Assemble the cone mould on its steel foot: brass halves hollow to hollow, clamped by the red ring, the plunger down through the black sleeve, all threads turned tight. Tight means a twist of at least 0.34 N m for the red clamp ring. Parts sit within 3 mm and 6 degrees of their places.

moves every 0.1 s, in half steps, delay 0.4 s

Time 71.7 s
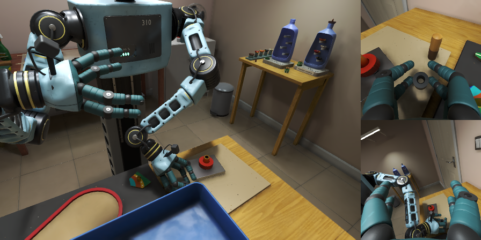C534 R475541343588507547542537417112t519434631i519566631m481566631r481434631e399587367 L512634360574558466458500409023t519520631i519481631m481478631r481522631e524561415

L501494502
L501488502
L500472503
L500458503
L500450503
L501452502
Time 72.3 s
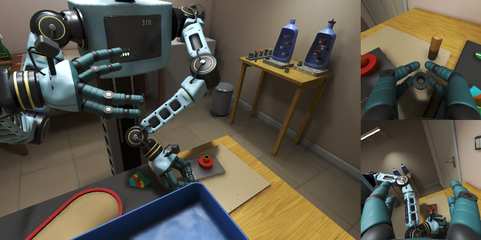C534 R475541343588507547542537417112t519434631i519566631m481566631r481434631e399587367 L512634360574558466458500409008t519515629i519491627m481478631r481522631e525560415

L501466502
hold
hold
hold
hold
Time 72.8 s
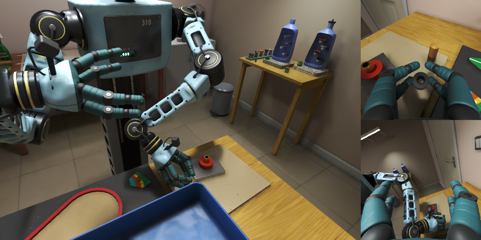C534 R475541343588507547542537417112t519434631i519566631m481566631r481434631e399587367 L512626360574558466458500409008t519515629i519490627m481478631r481522631e528556414

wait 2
L506480513500506500500
L517462524500512500500
L541448552500518500500
L564450580500522500500
L582462601500526500500
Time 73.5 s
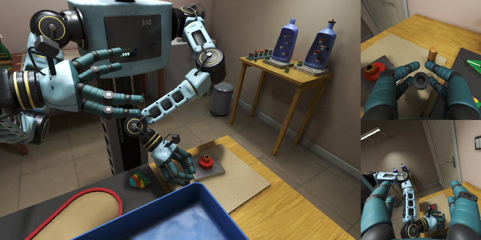C534 R475541343588507547542537417112t519434631i519566631m481566631r481434631e399587367 L512624360574558466458500409008t519515629i519490627m481478631r481522631e528555414

L586478608500526500500
L575494596500522500500
L556506576502518499500
L532514546
L513520522
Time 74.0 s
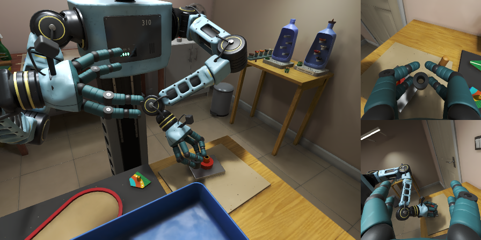C534 R475541343588507547542537417112t519434631i519566631m481566631r481434631e399587367 L522615373567558454444499417008t519515629i519490627m481478631r481522631e545546419

L505516507
hold
L500502503500500500500
L500500503
hold
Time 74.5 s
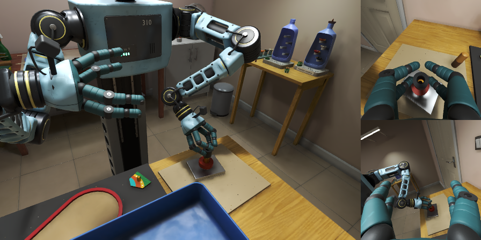C534 R475541343588507547542537417112t519434631i519566631m481566631r481434631e399587367 L532617384562558448436500423008t519515629i519490627m481478631r481522631e558540429

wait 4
L500504503
L501508504
L502510503
L502510503
L501510502
L500512503
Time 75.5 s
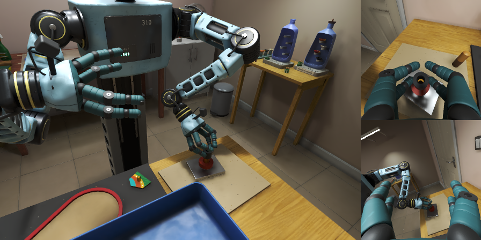C534 R475541343588507547542537417112t519434631i519566631m481566631r481434631e399587367 L532618384562558448436500423008t519515629i519490627m481478631r481522631e557541428

L500512503
L500510503m500512496r500488496
L500506503t500503501i500495502m500508498r500492498
Lt500509502i500488504m500500499r500500499
Lt500512502i500483504m500494500r500505500
